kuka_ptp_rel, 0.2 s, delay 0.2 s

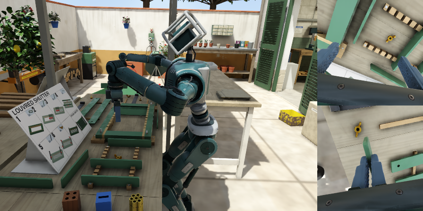R joints 97 64 -93 69 105 -94 2, 498 -445 118, -2 24 -97, -7 97 24, 7. L joints 104 78 -84 111 -80 108 -130, 375 383 186, 0 0 -100, -27 96 0, 110. Torso joints 353. Base. Camera 172 1317 569, 2 -94 -34, -100 -3 3

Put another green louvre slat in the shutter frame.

R: PTP_REL {A1 -3.93, A2 0.56, A3 2.25, A4 0.21, A5 7.59, A6 1.37, A7 -3.37}
R: GRIP(0.0)
